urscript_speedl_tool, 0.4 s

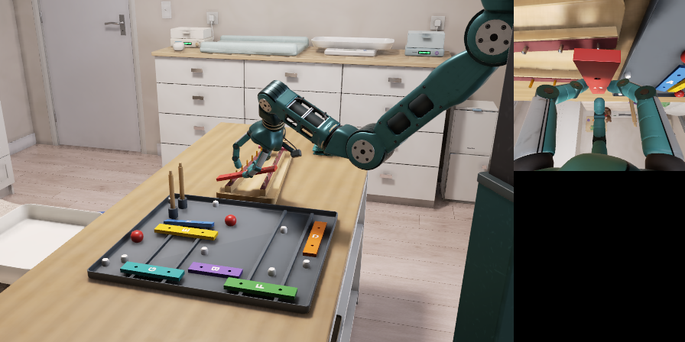R -33 495 1326, -52 85 13, -62 -26 -74, 28, tips 0 -27 152, 19 11 152, -16 9 150. Base. Camera 1366, 0 35 93, 100 0 0

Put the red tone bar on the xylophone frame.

speedl(in_tool([0.003, -0.002, 0.003, -0.03, -0.06, 0.00]), a=5)
rq_move(231)
set_thumb([0.000, 0.001, -0.002])
set_index([0.002, 0.003, 0.003])
set_middle([-0.004, 0.002, 0.002])
set_base([0.000, 0.000, 0.000])
